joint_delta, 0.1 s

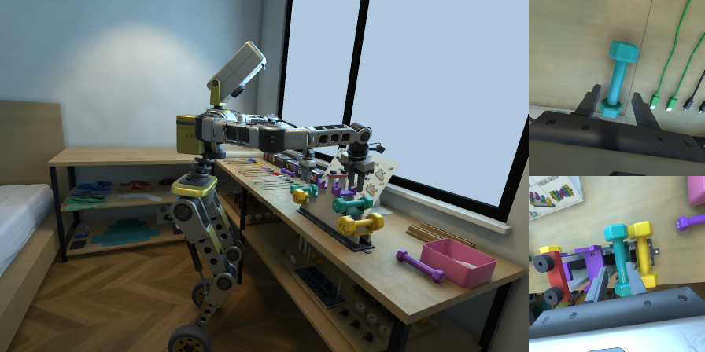R joints 89 39 -81 58 -82 81 -9, 609 -256 216, 18 29 -94, 49 -85 -17, 32. L joints 92 47 -109 86 -87 72 -119, 494 274 83, -1 0 -100, -39 92 0, 55. Torso joints 407. Base. Camera 298 -1192 471, -3 97 -25, 100 5 8

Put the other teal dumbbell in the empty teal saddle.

R500500500499500500499500 L502504500507496498504500 B500500500
